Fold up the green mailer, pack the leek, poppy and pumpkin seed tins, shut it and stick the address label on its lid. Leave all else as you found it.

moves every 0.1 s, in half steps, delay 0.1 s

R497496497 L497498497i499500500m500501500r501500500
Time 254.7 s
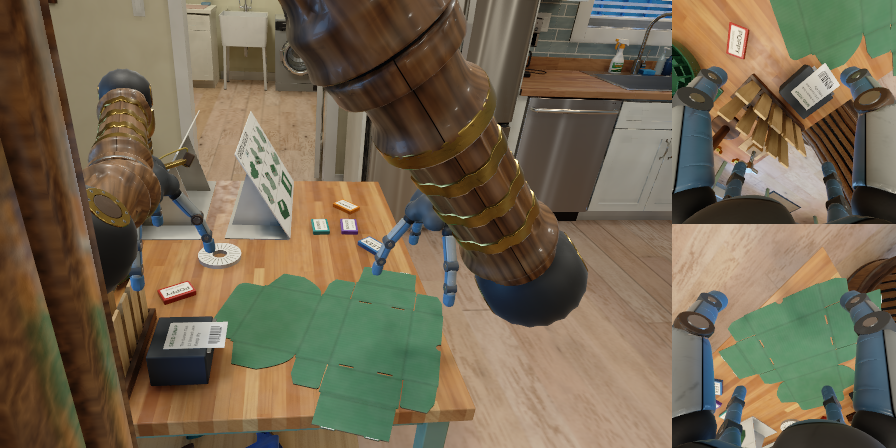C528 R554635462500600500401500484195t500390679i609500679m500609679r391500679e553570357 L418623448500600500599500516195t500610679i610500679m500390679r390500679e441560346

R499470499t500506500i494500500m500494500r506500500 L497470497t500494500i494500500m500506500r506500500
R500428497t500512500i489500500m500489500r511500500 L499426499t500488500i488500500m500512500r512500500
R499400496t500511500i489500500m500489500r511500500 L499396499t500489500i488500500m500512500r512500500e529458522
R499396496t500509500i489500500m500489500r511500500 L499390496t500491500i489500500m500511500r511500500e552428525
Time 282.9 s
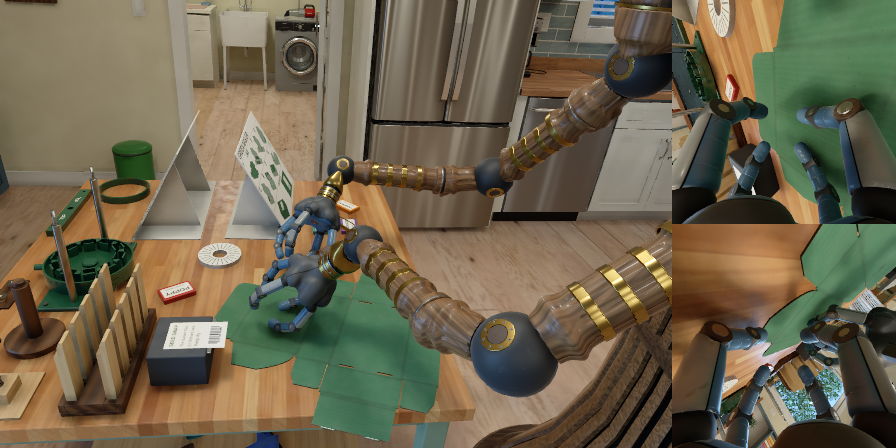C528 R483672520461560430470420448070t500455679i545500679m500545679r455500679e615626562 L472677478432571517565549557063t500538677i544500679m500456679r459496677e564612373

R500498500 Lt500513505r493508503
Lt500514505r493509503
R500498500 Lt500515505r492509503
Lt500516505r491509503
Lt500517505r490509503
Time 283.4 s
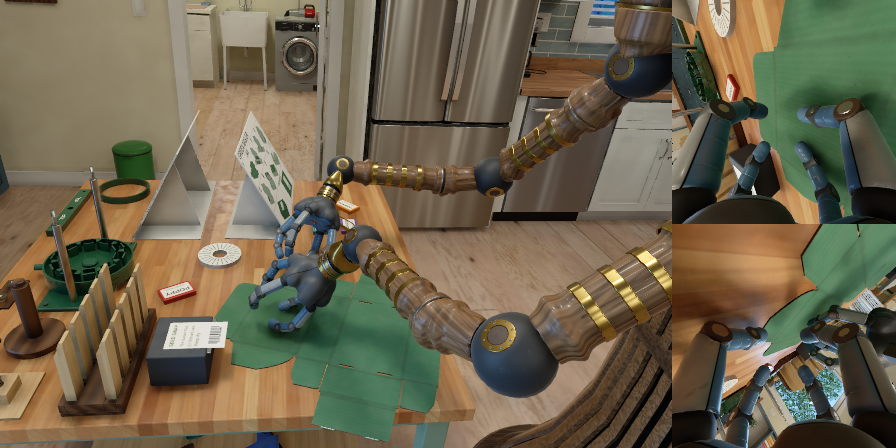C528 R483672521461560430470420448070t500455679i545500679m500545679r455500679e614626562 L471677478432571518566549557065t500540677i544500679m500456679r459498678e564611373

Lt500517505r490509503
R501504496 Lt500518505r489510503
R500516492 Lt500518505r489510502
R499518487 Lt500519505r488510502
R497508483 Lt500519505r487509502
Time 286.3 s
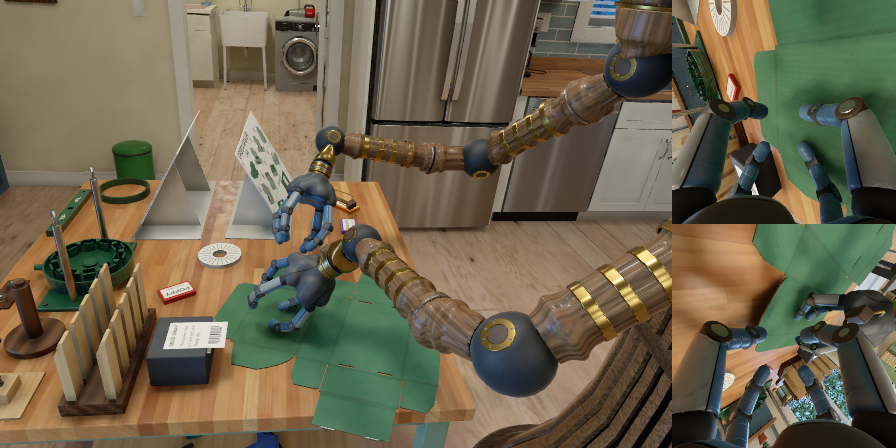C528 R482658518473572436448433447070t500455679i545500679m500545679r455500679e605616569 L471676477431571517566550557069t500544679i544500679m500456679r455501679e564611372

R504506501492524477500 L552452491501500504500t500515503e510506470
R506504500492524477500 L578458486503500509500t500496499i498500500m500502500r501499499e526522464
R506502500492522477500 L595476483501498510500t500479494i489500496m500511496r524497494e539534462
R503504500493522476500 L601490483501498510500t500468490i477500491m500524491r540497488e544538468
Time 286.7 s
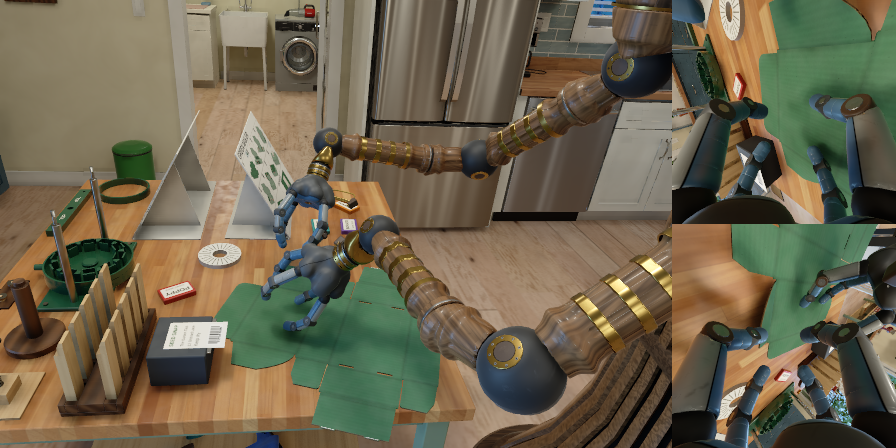C528 R482659519474573436430440460070t500455679i545500679m500545679r455500679e605616568 L481669476430569518565551557086t500561683i544500679m500456679r436504682e567613365

R501508501493524476500 L601496483501500510500t500467487i467500484m500533484r545498482e547538468
R501508501493524476500 L598496483501500510500t500503502i511500504m500489504r498499502e549536470
R504506501492524477500 L599496482503498509500t500514506i521500508r484499507e547532474
R504504501492524477500 L599496482503498509500m500475510e546528475
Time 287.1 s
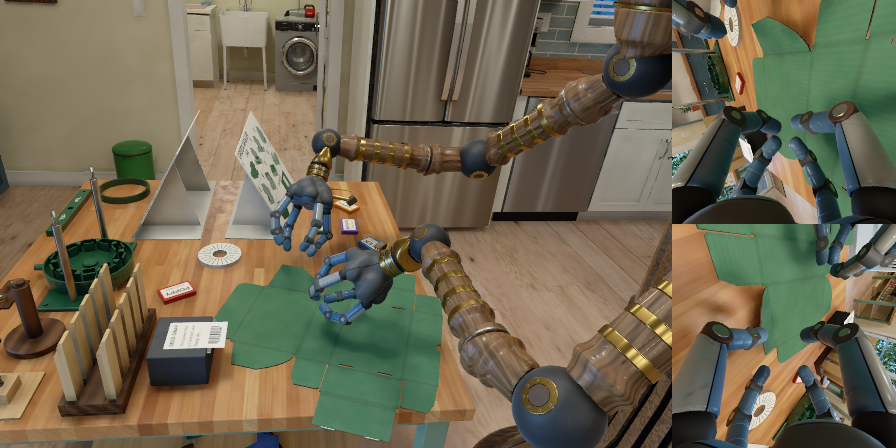C528 R483661519477573436415453477070t500455679i545500679m500545679r455500679e604616568 L502667472425564519561554558028t500528672i520500669m500480669r477500669e577621357

R504506501493524476500 L601496483501498510500e543526478
R501506501493524476500 L601496483500500508500m500497500r497500501e539522479
R501508501492524477500 L599496482500500508500e534518481
R503506500492524477500 L599498482501498510500e529514483
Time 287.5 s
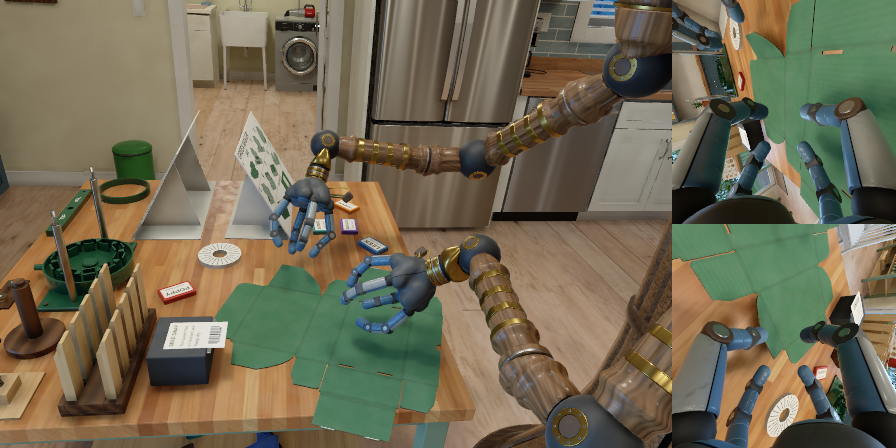C528 R483662520478574436405469497070t500455679i545500679m500545679r455500679e603616567 L523665469421558520557557559069t500545679i544500679m500456679r456500678e587627351

R503506500493522476500 L585518484503498509500e526512489
R501506501493522476500 L562550490e523512495
R501506501492524477500 L535562493500498503500
R503506503492524477500 L514554497
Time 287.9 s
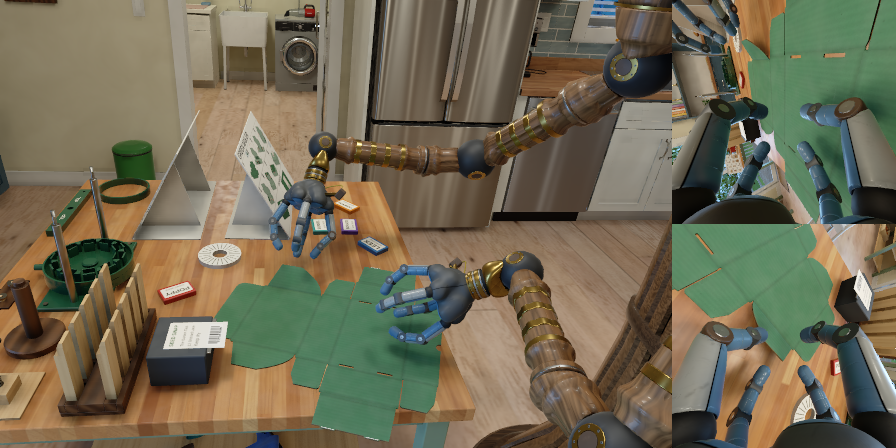C528 R483664520480574435402487515070t500455679i545500679m500545679r455500679e602615566 L540670466418553521554559560070t500545679i544500679m500455679r455500679e593629348

R504506501492524477500 L504534499
R503506500493524476500 L503518497
R503508500493524476500 Lt500505501r496505501
R501506501492524477500 Lt500507502r494506502
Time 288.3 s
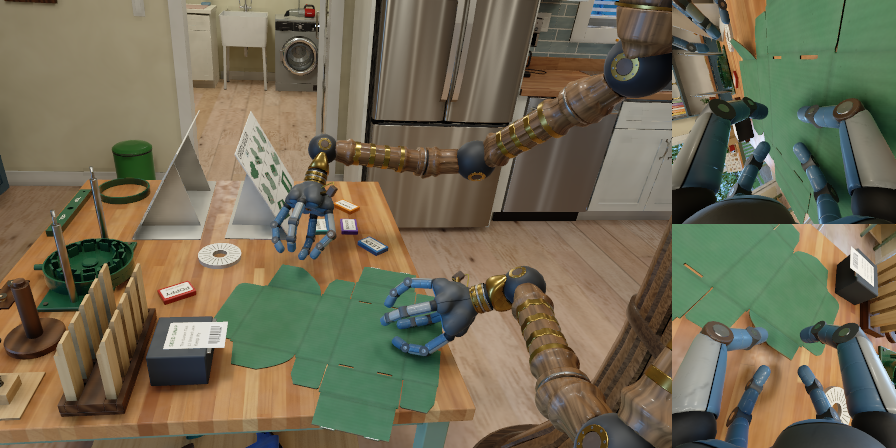C528 R484666521481573434406507534070t500455679i545500679m500545679r455500679e601616565 L542676466417553520553560560065t500540677i544500679m500455679r459494678e595631349

R501506501492524477500 Lt500508502r493507502
R501506501493524476500e493494501 Lt500509502r492507502
R503506500493524476500 Lt500510503r491508502
R503506503492524477500 Lt500511503r491509502
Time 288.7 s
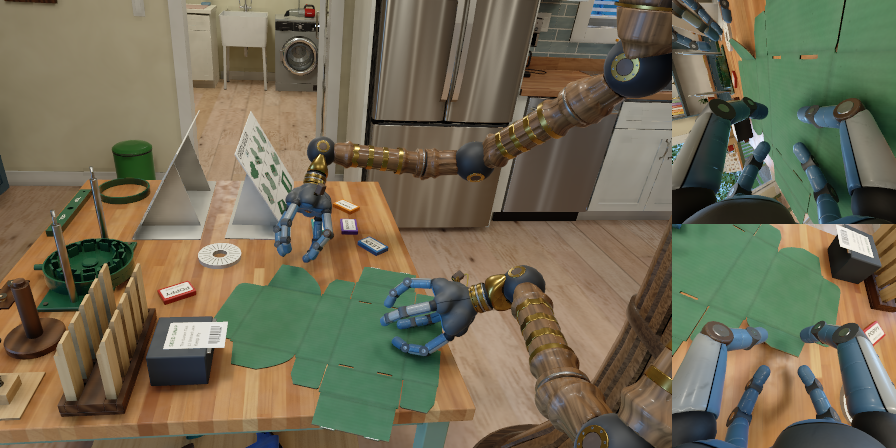C528 R484668522482572433417526550070t500455679i545500679m500545679r455500679e601616564 L542676466418553519553560560065t500540677i544500679m500455679r460494678e595631349

R501506501492522477500 Lr490510502
R501506501493522476500 Lt500512504r489511503
R501514496492522480500 Lt500513504r488511503
R499526487489518486500 Lt500513504r487512503
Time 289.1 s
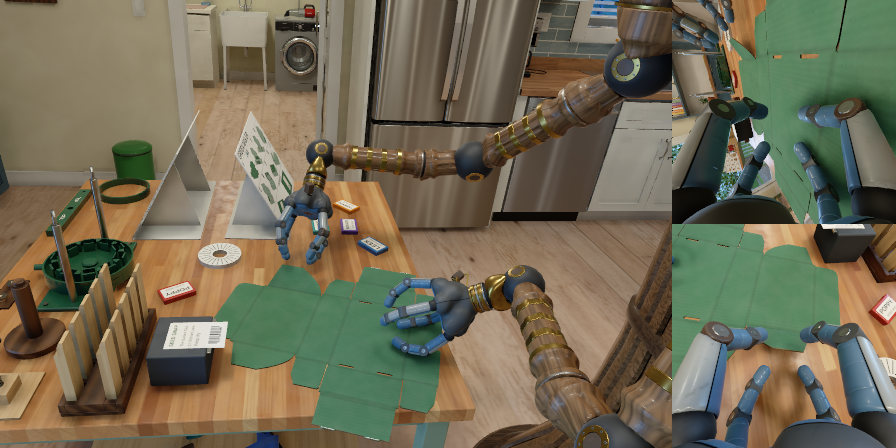C528 R484669522484571432433543561070t500455679i545500679m500545679r455500679e600616564 L542676466418553519553560560066t500541677i544500679m500455679r459496678e595631348

R499524484490510490500 Lt500514504r487513502
R499510490496504496500 Lr486513502
R500500497 Lt500514504r486514502
Lt500515504r485514502
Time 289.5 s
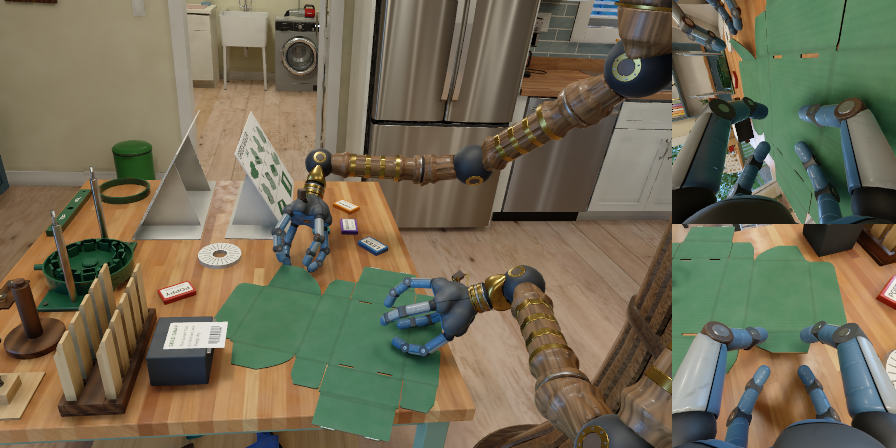C528 R484674520483568429443552563070t500455679i545500679m500545679r455500679e599618561 L542676466418553520553560560067t500542678i544500679m500455679r459497678e594630348

Lr485514502
Lt500515504r484514502
R500500497t500504500i496500500m500496500r504500500 Lt500516504r484514502
R497508489t500510500i491500500m500491500r509500500
R496516482503500500500t500513500i487500500m500487500r513500500 Lt500516504r483514502
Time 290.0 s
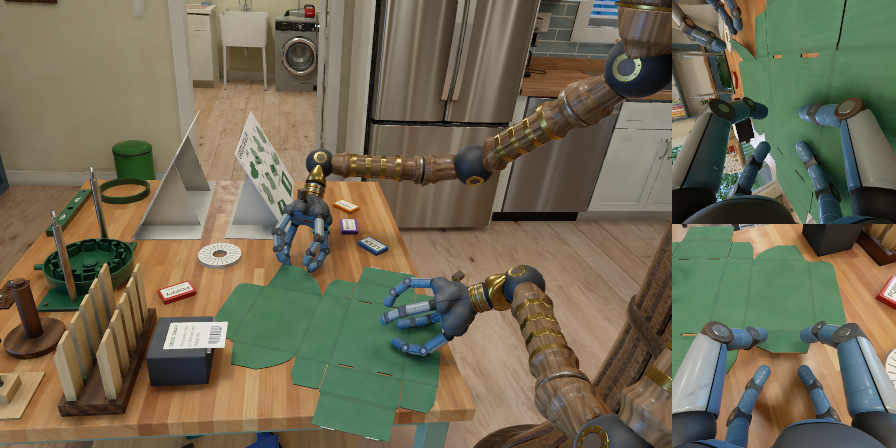C528 R484674520483568429443552564066t500457679i543500679m500543679r457500679e599618560 L542676466418553520553560559068t500543678i544500679m500455679r458499679e594630348

R495518477504500499500t500506500i495500500m500495500r505500500
R493516479t500508496i487500495m500487495r513500495 Lt500517504r482514502
R496508487503500500500t500503500i497500500m500497500r503500500
Rt500506498i492500497m500492497r508500497 Lt500517504
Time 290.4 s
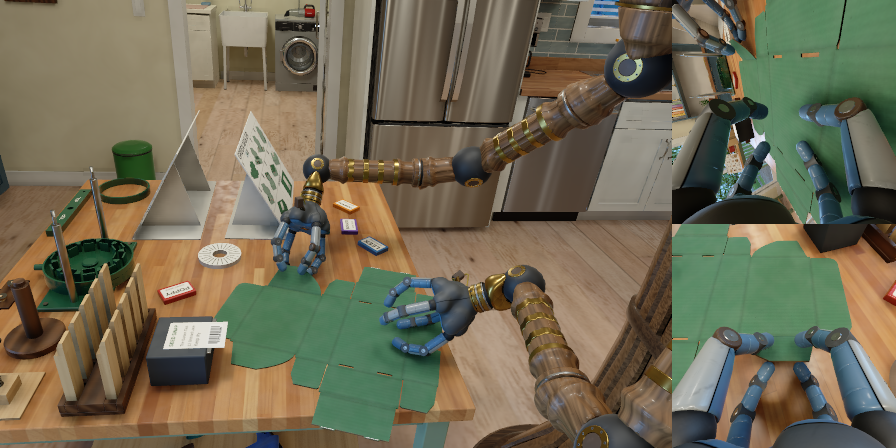C528 R482678516484570430443551564046t500467678i533500678m500533678r467500678e597618559 L542676466418553520553560559068t500543678i544500679m500455679r458499679e594630348

Rt500512495i483500492m500483492r517500492 Lt500518504r481514502
Rt500500501i500500501m500500501r500500501
Rt500500501i500500501m500500501r500500501 Lr480514502
Rt500494504i509500506m500509506r491500506
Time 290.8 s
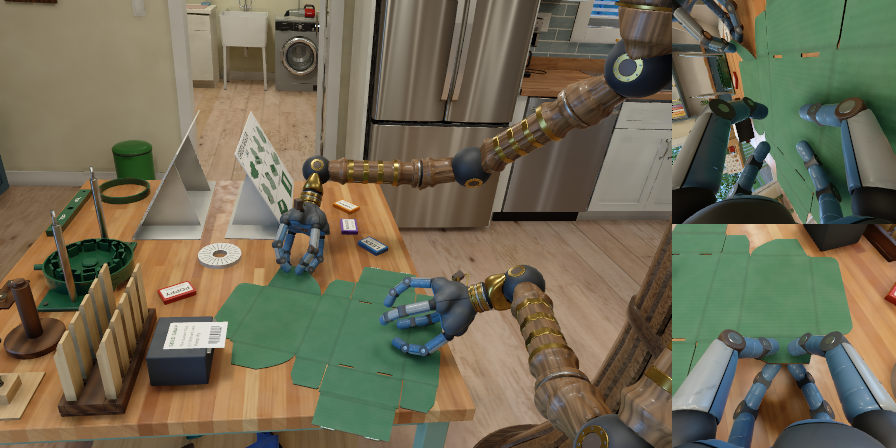C528 R482678516483570431443550565023t500477675i520500673m500520673r480500673e597618558 L542676465418553520553560559069t500544678i544500679m500455679r457500679e594630348

Rt500502502i500500503m500500503r500500503
Rt500503501i499500502m500499502r501500502 Lr479513501
Rt500505500i496500500m500496500r504500500
Rt500506500i494500500m500494500r506500500 Lt500517504
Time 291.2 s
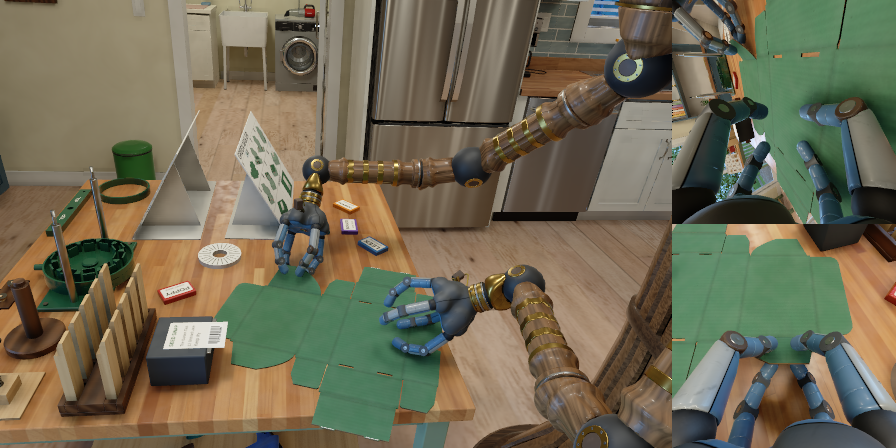C528 R482678516483570431443550565032t500475679i526500679m500526679r474500679e597618558 L542676465418553520554560559069t500544678i544500679m500455679r457500679e594630348

Rt500505500 Lr479513502
Rt500505500i495500500m500495500r505500500 Lr478513502
Rt500505500i494500500m500494500r506500500
Rt500505500i494500500m500494500r506500500 Lr478513503
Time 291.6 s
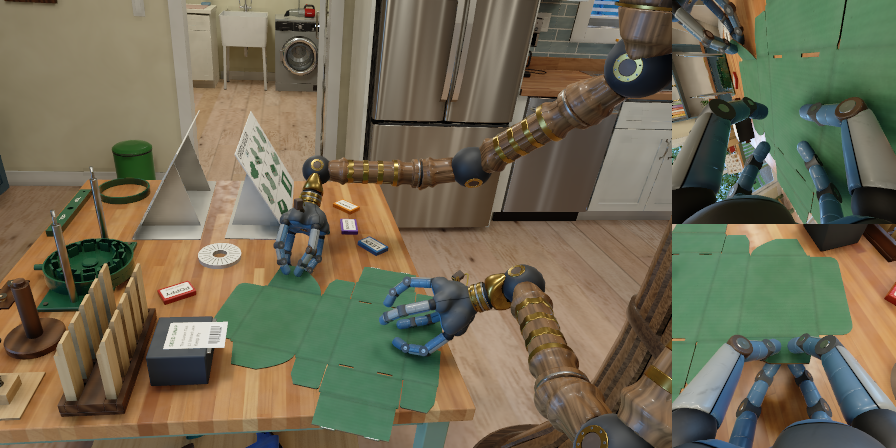C528 R482678516483570431443550565020t500481679i520500679m500520679r480500679e597618558 L542676466418553520554560559069t500544678i544500679m500455679r457500678e594630348

Rt500505500i494500500m500494500r506500500 Lr477513503
Rt500506499i494500499m500493499r507500499
Rt500502499i494500499m500493499r507500499
Rt500503498i495500497m500495497r505500497 Lt500516503
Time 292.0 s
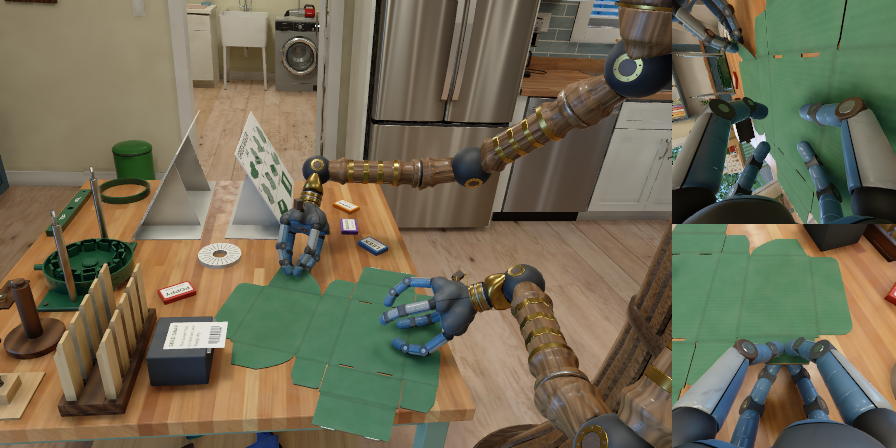C528 R482678516483570431443550565009t500486680i514500680m500515680r485500680e598618559 L542676466418553520553561559069t500544678i544500679m500455679r456500679e594630348

Rt500508495i488500493m501487492r513499492
Rt500514492i480501487m501480487r520499487
Rt500516491i478501486m501478486r522499486 Lr477512502
Rt500515491i479501487 Lt500515504r477512503
Ri480501487 L504520499503500500500
Rr521498486
Lr476512503
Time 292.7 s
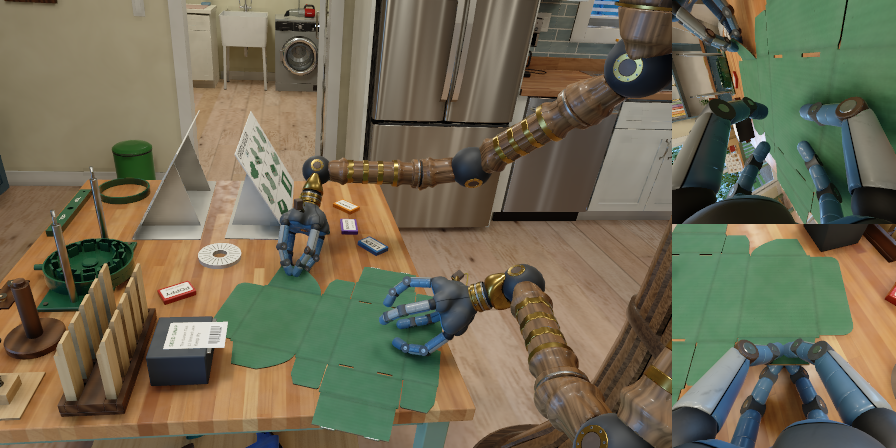C528 R482678515483570431443550565004t500488678i511499678m499512679r488501679e597618558 L542676466418553520553561559069t500544678i544500679m500455679r456501679e594630348

R503496500499500504500 Lt500514503
R508484500493500515500
R516474502488498528500e549532502
R518470502487496532500 Lr476511502
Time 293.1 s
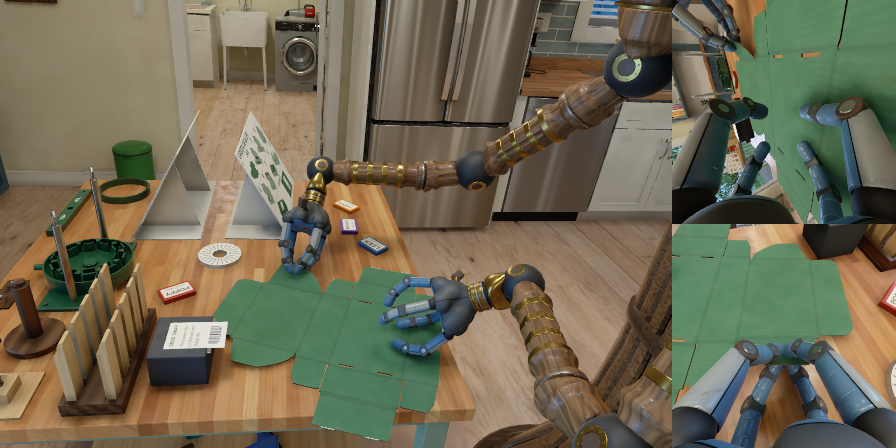C528 R483676516478566428439548563004t500488678i511499678m500512679r488501678e601621558 L542676466418554519553561559069t500544678i544500679m500455679r456500679e594630348

R520468500487496532500 Lr476511503
R521466499490498535500
R523464498492498535500i480502487r520497486 Lt500514504r475511503
R527464496498496535500
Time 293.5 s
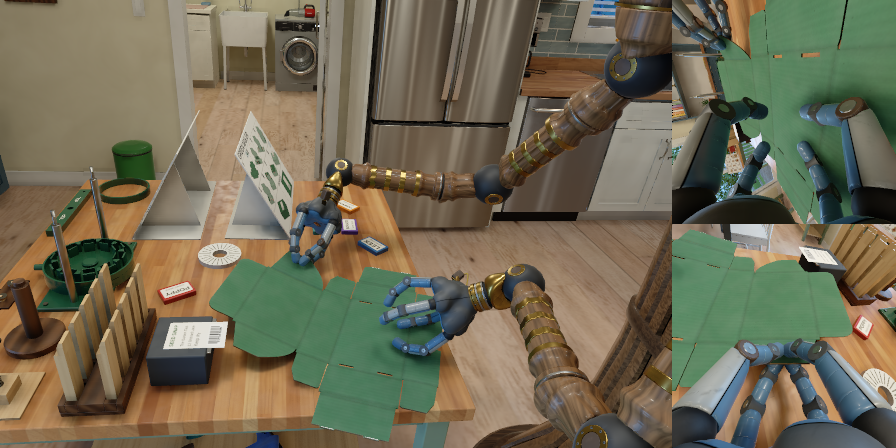C528 R486669515464553423427535558004t500488678i511499678m500512678r488501678e613629556 L542676466418554520554561559069t500544678i544500679m500455679r456500679e594631348

R528464495501496535500
R531464495501496535500e549530472 Lt500513504
R531466495501494535500r520496487
R534470495499492537500
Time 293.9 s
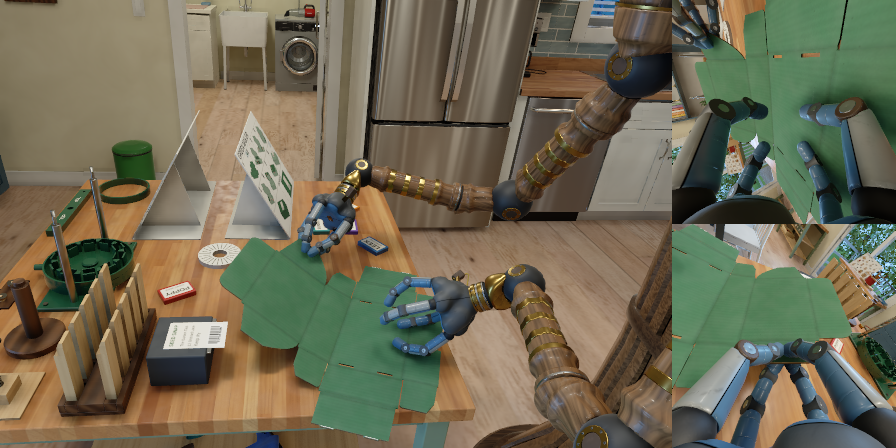C528 R492661514453542422419513557004t500488678i511499678m500512678r488501678e625637549 L542676466418553520554560559069t500544678i544500679m500455679r456500679e594630348

R535472493499492537500 Lr474512503
R537474495499492534500
R537476495499492534500
R537478495501490535500 Lt500513503
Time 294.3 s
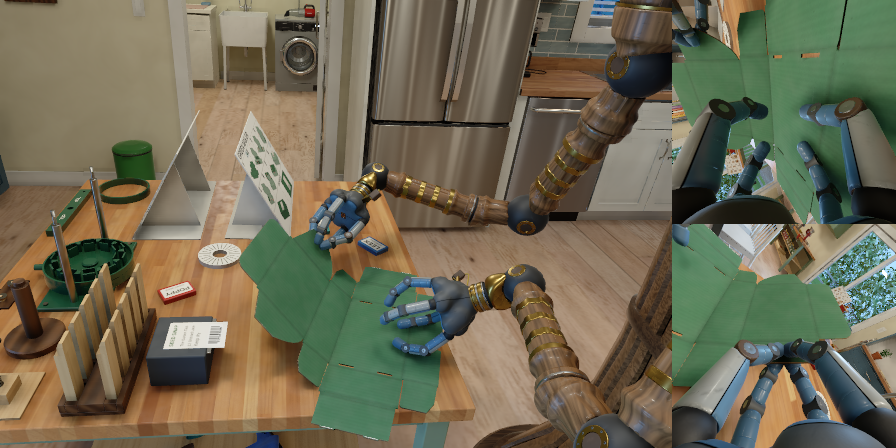C528 R499654513447529420415490552004t500488678i511499678m500511678r488501678e634643540 L542676466418554520554560559068t500544679i544500679m500455679r456500679e594630348

R538480494501488535500
R538484494501488533500t500515491i480503488m502480487r520495488
R540488495501486533500
R540488495502486534500
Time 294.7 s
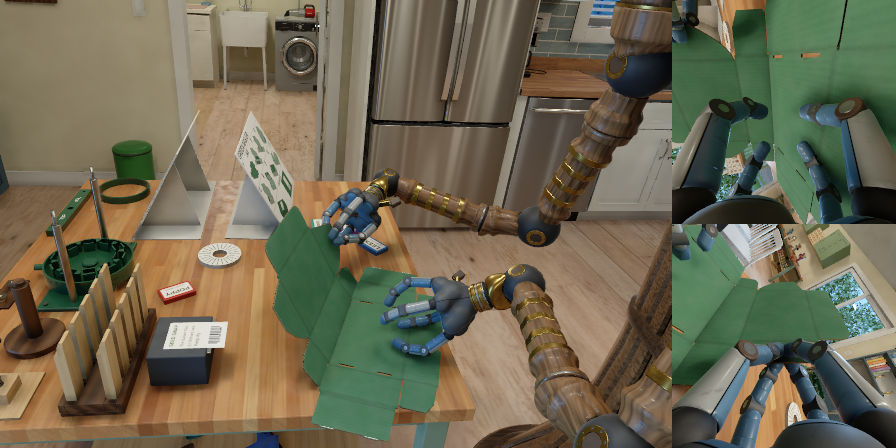C528 R507650512447516417417467546004t500488678i511499678m500511678r488500678e639646531 L542676466418554520554560559069t500544678i544500679m500455679r456500679e594630348

R538490494502486534500 Lr473512503
R540492495504484533500e507502499
R541496494504484533500e506500503
R541498494504484533500
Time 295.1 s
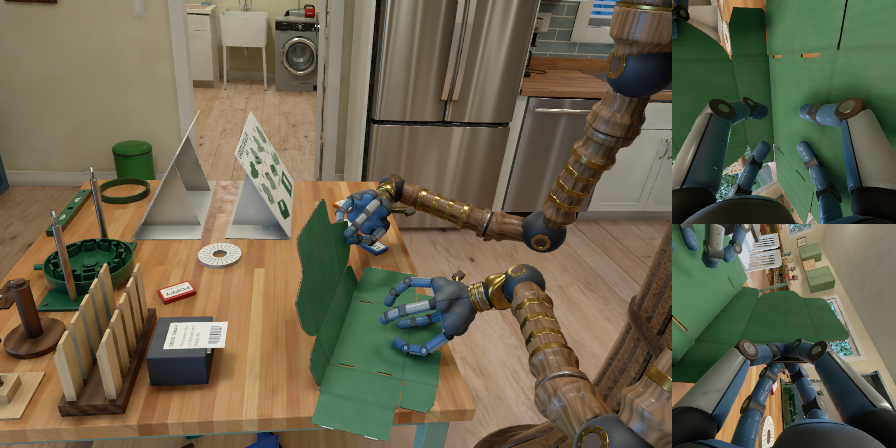C528 R516647510454504411426443536004t500488678i511499679m500511678r488500678e642648526 L542676466418554520554560559069t500544678i544500679m500455679r456500679e594630348

R541500494507484533500
R541502494508484531500
R540504492508482531500
R538508494511482531500i480504486r519494487
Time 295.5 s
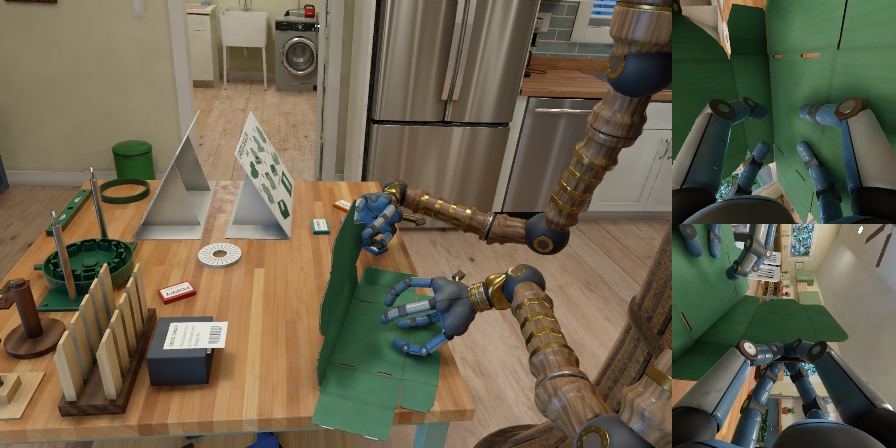C528 R524647508462499408437427526004t500488678i511499679m500511678r489500678e643648525 L542676466418554520554560559069t500544678i544500679m500455679r456500679e594630348

R538510494511484531500
R540512492511484531500 Lr472512502
R540512492512484530500
R540516492512484530500 Lt500512502
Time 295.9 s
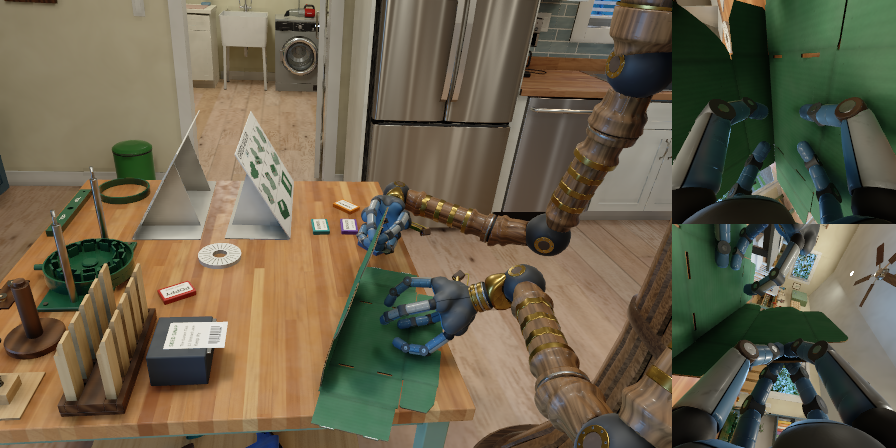C528 R532648506472499404455412514004t500488678i512499678m500511678r488500678e643649524 L542676466418554520554561559069t500544678i544500679m500455679r456500679e594630348

R538518491514484531500
R538522491515484530500
R538524491517484529500m503480487r519493488 Lt500512503
R538530491517486529500
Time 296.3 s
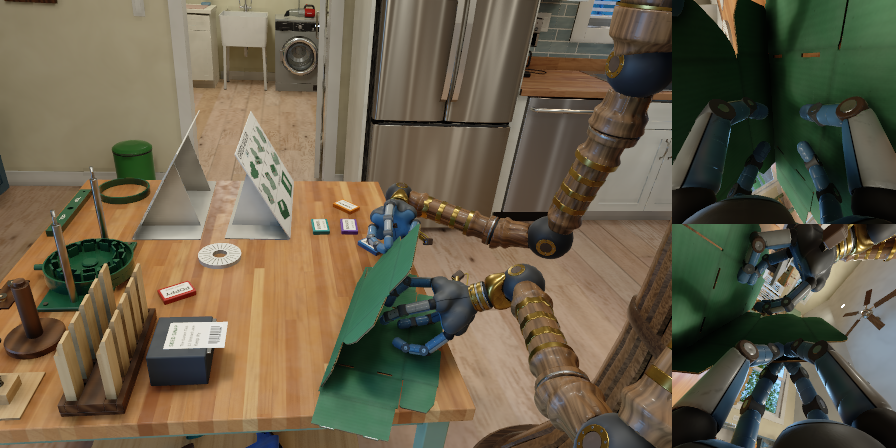C528 R541652504482503402476403501004t500488678i512499678m500512678r488501678e644649521 L542676466418554519553561559069t500544678i544500679m500455679r456500679e594631349

R534530492517486526500
R520520495511490514500 Lr471512503
Rr519491488
Lt500512504
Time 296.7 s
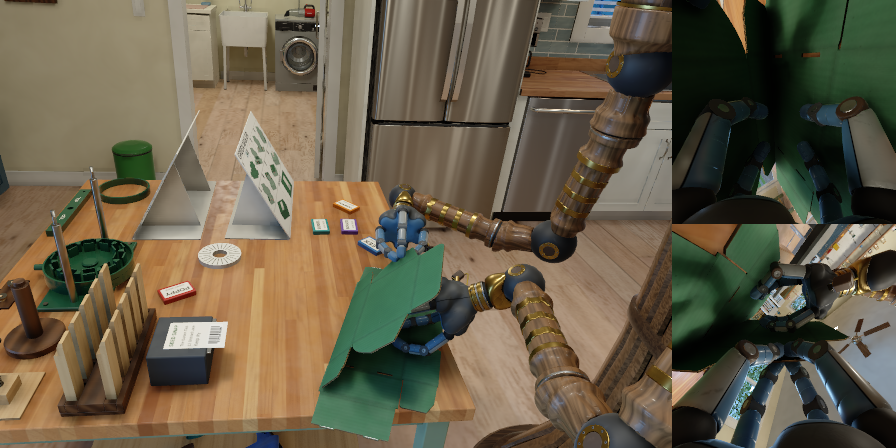C528 R547656503487509401492401492003t500488678i512499678m500512678r489501678e644650518 L542676466418554519553561559069t500544678i544500679m500455679r456500679e594631349

hold
R496500501500500494500t500511494i485503491m501486492r513496493
R482490504495504483500t500503498i495501498m500496498r504498498
R467482507489508474500t500499500i501500500m500501500r499500500
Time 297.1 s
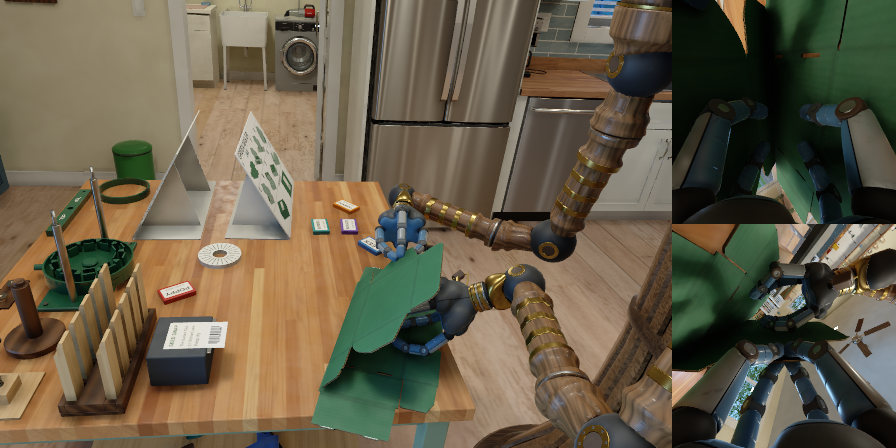C528 R546656503487509401490401493004t500488678i512499679m500512678r488501678e644650518 L542676466418553520554561559069t500544678i544500679m500455679r456500679e594630348

R462478509486510469500t500498500i501500500m500501500r499500500e495494538
R460478511486510466500t500498499i502500499m501501499r498499499
R462482509488512467500t500498499i502500499m501501499r498499499
R462484506488512467500t500495500i507500500m501505499r493499500
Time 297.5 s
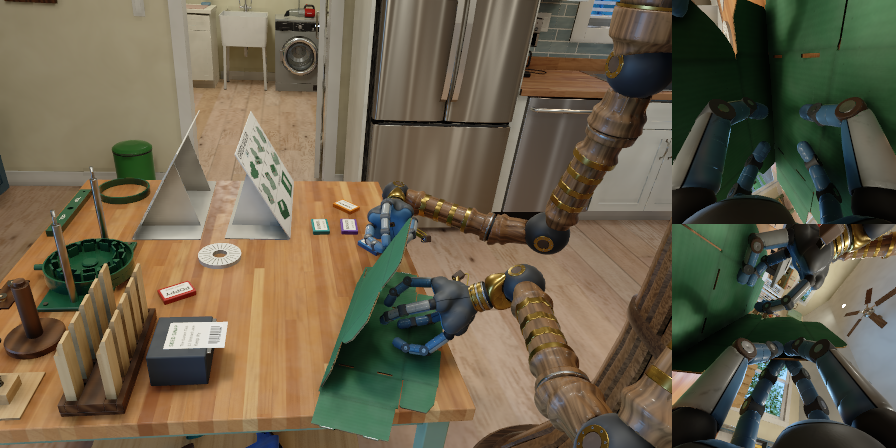C528 R537650505481502402465407505012t500485678i515499678m500516679r486501678e643648526 L542676466418554520554561559069t500544678i544500679m500455679r456500679e594630348

R462486509488512467500t500488500i512501500m501512499r486499501 Lr470513502
R462488509488512467500t500481500i516501501m501519499r483499501
R460490508489510466500t500481500i518501501m501525499r482499501 Lt500512503
R459492506491510467500t500483500i519500501m501528498r481499501
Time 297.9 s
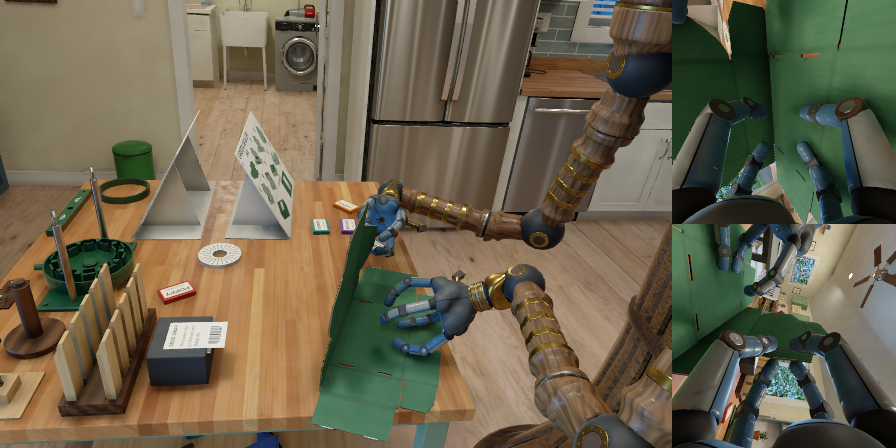C528 R529648508474499403446417515040t500470679i527500679m500529678r473500678e641647529 L542676466418554520554561559069t500544678i544500679m500455679r456500679e594630348

R459496506492510466500t500489500i515500500m500526498r485500501
R459498506491510464500m500519498r491500500
R459500509492508466500m500507501r496500500
R460502511492508466500m500492503
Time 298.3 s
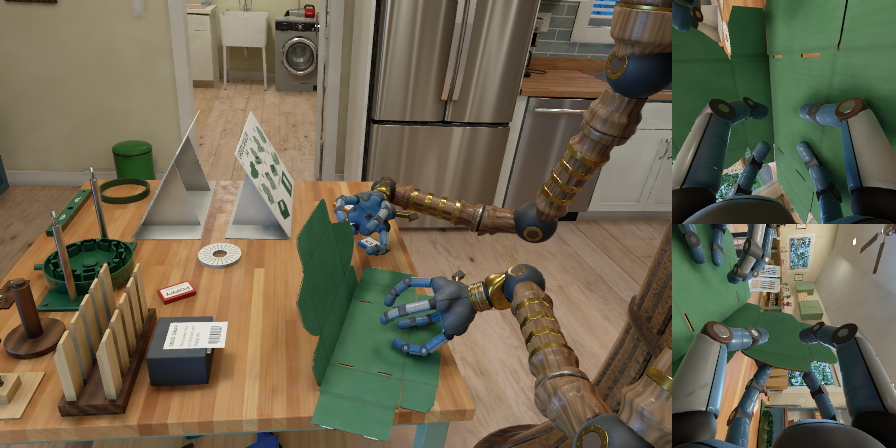C528 R520647510468500405428435524082t500456679i544500679m500557676r456500679e638645535 L542676466418554520554561559069t500544678i544500679m500455679r456500679e594630348

R460504514493508465500m500488503e482484536
R466506519493506467500m500488502
R485506545496504476500
R508502560503502486500 L506512497
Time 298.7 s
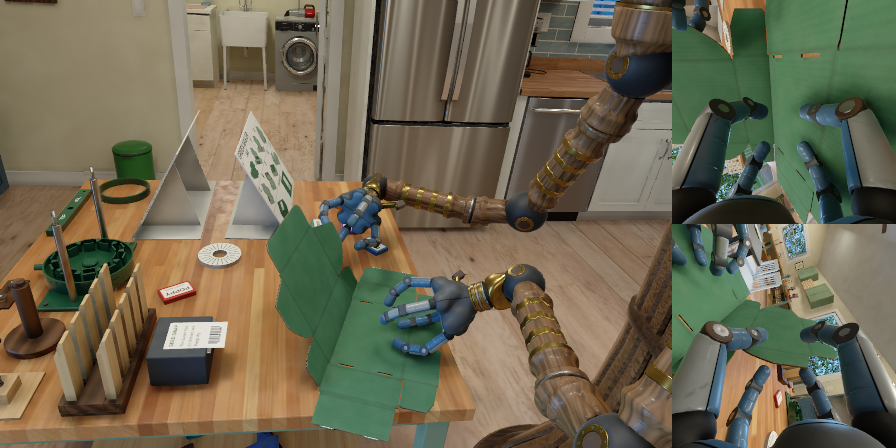C528 R512648514465504406415456530072t500455679i545500679m500547679r456500679e634642542 L542676466418554520554561559069t500544678i544500679m500455679r456500679e594630348

R526496544517498495500 L523484498499504501500
R536496518528492500500 L540462501493508504500
R538496496534488503500 L544466505487514507500t500502501r479510502e479488504
R536496488535488505500e512494516 L542482512482520507500t500492498r493508500e470484509
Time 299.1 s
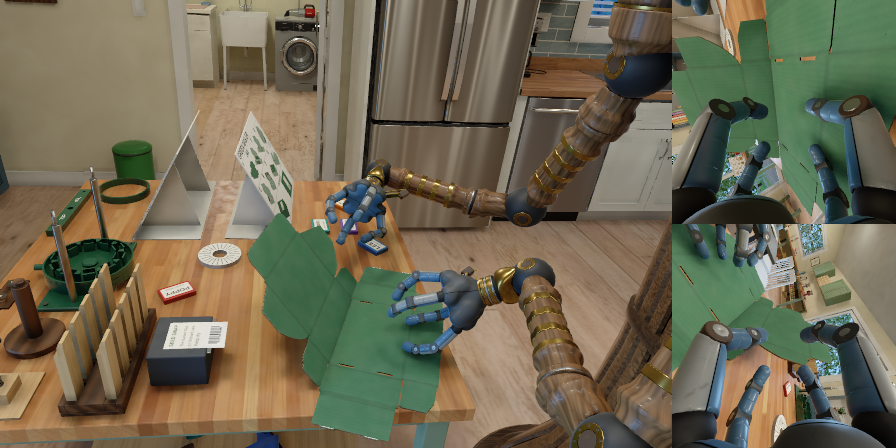C528 R517649522468518407413455521070t500455679i545500679m500545679r456500679e635640547 L547671466418553521555564553080t500555681i544500679m500455679r432510681e593630348

R533496485535488505500 L539492518479524507500t500490498r515494500e469484514
R533498485534488503500 L536496518477522505500r525490498e471486517
R533498485534488503500 L538496516477522505500t500497499r524488497
R533498485534488503500 L539494518479524507500r514493497
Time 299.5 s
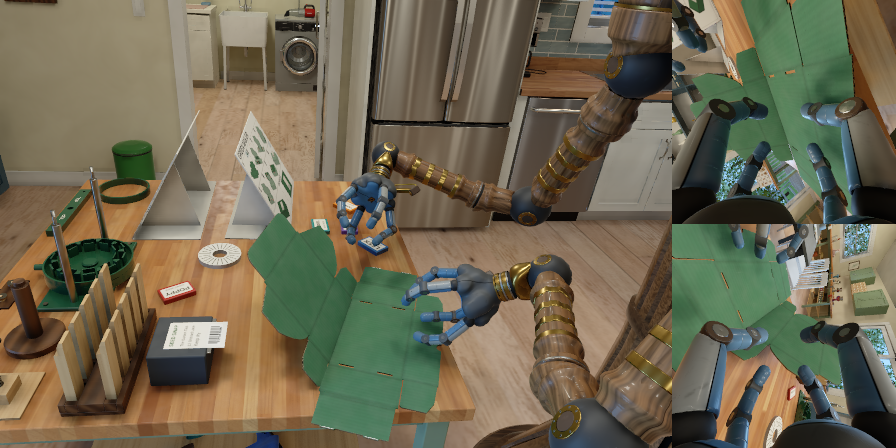C528 R524649520475541413414450501070t500455679i545500679m500545679r456500679e639640549 L555669470420553526559574532070t500545679i544500679m500455679r445505681e587627351

R531498484534488503500 L538494516477524508500r506496499
R533498482534488501500 L538496516476522507500
R533500482534486501500 L538496516477522505500
R529502481534488503500e503492517 L538496516477522505500r501500500
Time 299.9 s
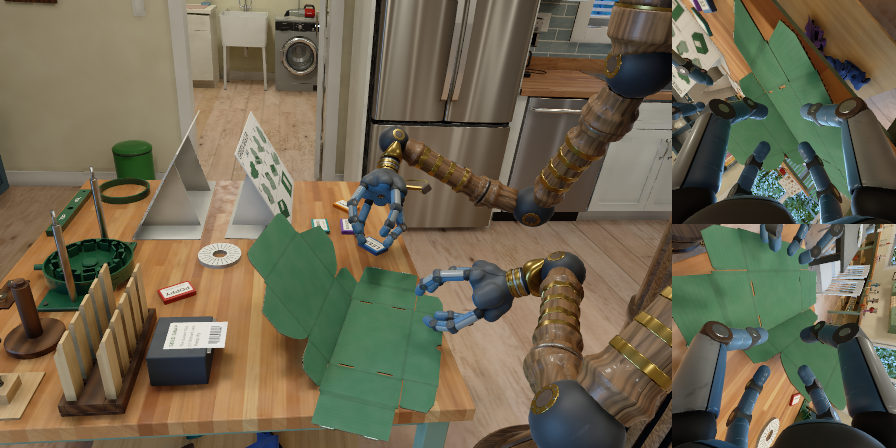C528 R531650517481562424415450481070t500455679i545500679m500545679r456500679e641641549 L564668474422554531559581507070t500545679i544500679m500455679r454500679e581624356

R523504472534490501500e502486531 L538496516477522505500
R515508463534492498500e495476547 L538500519477522505500
R504516455535494496500e481464563 L534514523480520505500
R495522446535496493500e462464553 L528530526486516505500
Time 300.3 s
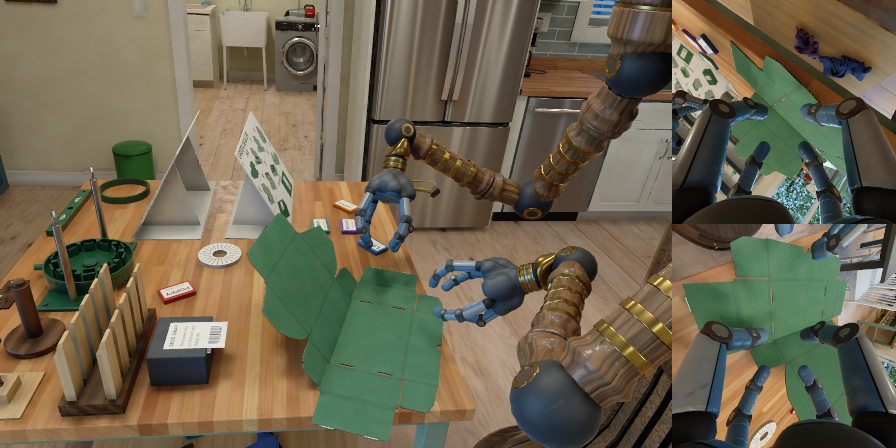C528 R535653510486582445417460461070t500455679i545500679m500545679r456500679e641636558 L572669480425557535553582481070t500545679i544500679m500455679r455500679e576622364

R490524438534498492500e443474527 L518544527493510504500
R486526433534500492500e428480509 L511546523
R486528433534500492500e416470511 L505530511501500501500
R486526433533500493500e404454518
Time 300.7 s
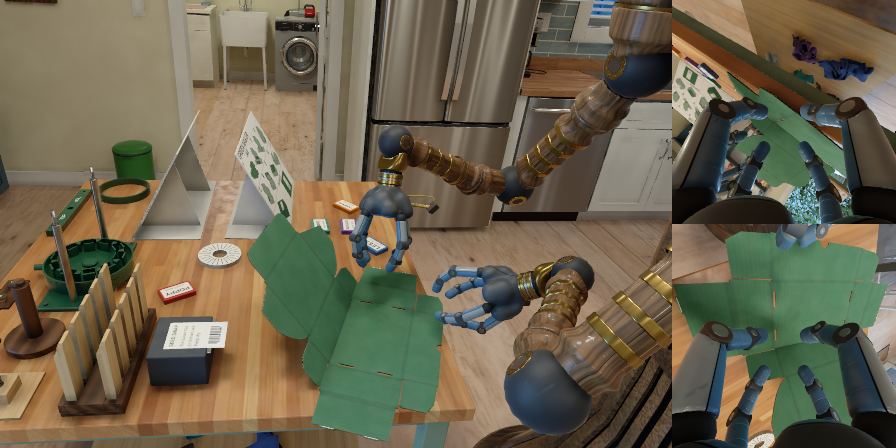C528 R533659499492593465416475453070t500455679i545500679m500545679r456500679e630632562 L575677485425556536551583476070t500545679i544500679m500455679r455500679e577624369

R486528433534500495500e392446512
R484532435534500495500e384444498
R485544439531500495500e397460474
R487558449526500495500
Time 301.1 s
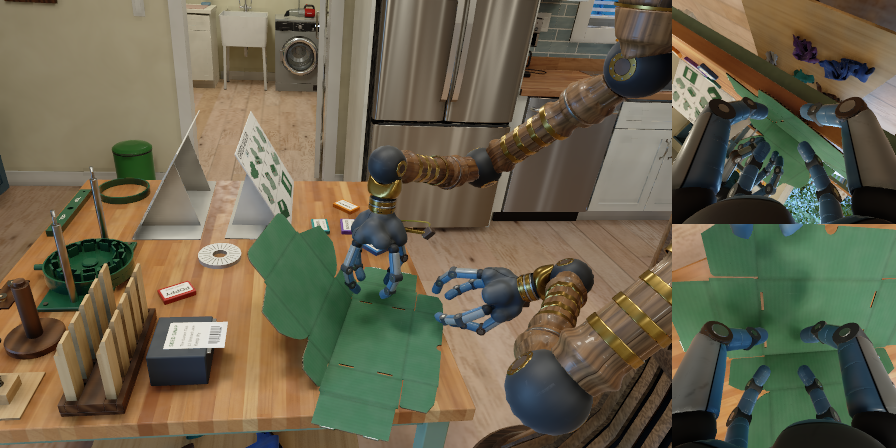C528 R529666486497600490415493448070t500455679i545500679m500545679r456500679e607620564 L575677485425556536550583476070t500545679i544500679m500455679r455500679e578624370

R493570470514500497500
R502576490504500499500
R506562500
R503542500
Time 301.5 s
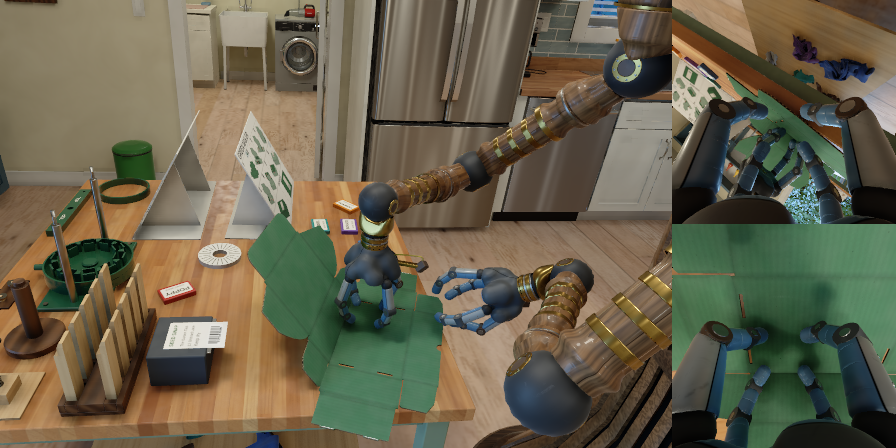C528 R527681481500600500415500448069t500455679i544500678m500544678r456500678e598620556 L575677484425556536550583476070t500545679i544500679m500455679r455500679e578624370

R503534500
Rm500499500r500500501
R503534500t500503500i495500499m500494499r505500499
Rt500507498i489500497m500489497r511500497
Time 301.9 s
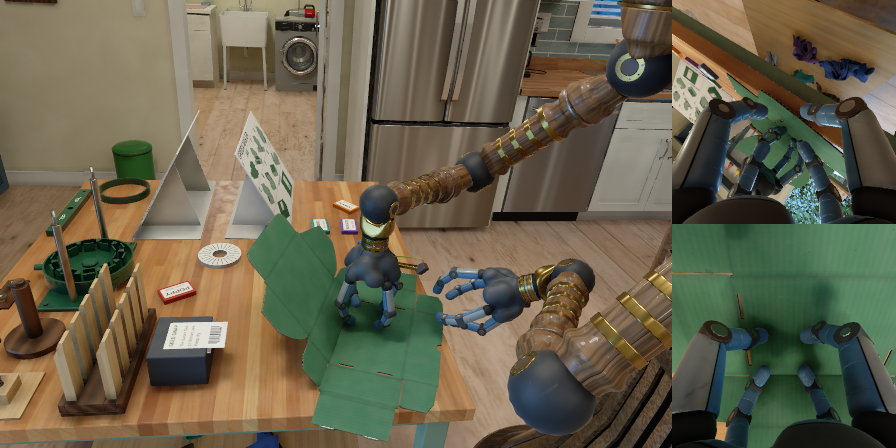C528 R527682481500600500415500448069t500456678i545500678m500544678r456500678e599621556 L575678484425556536550583476070t500545679i544500679m500455679r455500679e578624369

Rt500511497i483500495m500483495r517500495
Rt500512497i485500495m500483495r516500495
R500530497t500509498i492500497m500491497r508500497 L500498503
Rt500505501i500500501m500501501r499500501
